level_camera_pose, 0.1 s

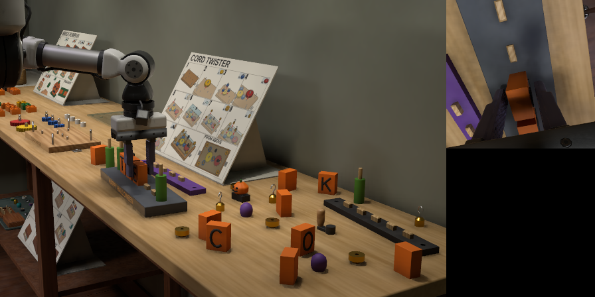R -179 379 1389, 0 100 1, -90 0 -43, 35. Base. Camera 434, 0 23 97, 100 0 0
R455595597500600501410500457035 B500500500

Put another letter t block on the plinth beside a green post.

R455591597
